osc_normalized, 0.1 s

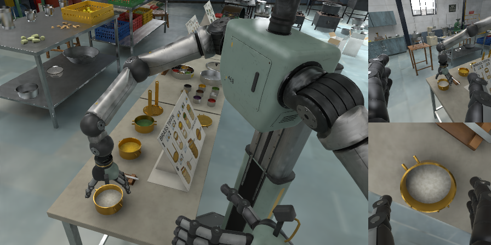R 550 -108 84, 0 0 -100, -100 5 0, 126, tips 0 -75 145, 23 74 147, 0 74 147, -23 74 147. L 404 331 499, 49 -87 -7, -86 -47 -18, 126, tips 0 76 145, 23 -74 147, 0 -74 147, -23 -74 147. Base. Camera 579 552 888, -35 -73 -59, -92 37 9

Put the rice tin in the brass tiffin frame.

[0.006, 0.004, -0.042, -0.009, 0.013, 0.000, -1.00, 0.000, 0.000, 0.000, 0.000, 0.000, 0.000, 0.000, 0.000, 0.000, 0.000, 0.000, 0.000, 0.000, 0.000, 0.000, 0.000, 0.000, 0.000, -1.00, 0.000, 0.000, 0.000, 0.000, 0.000, 0.000, 0.000, 0.000, 0.000, 0.000, 0.000, 0.000, 0.000, 0.000, 0.000]
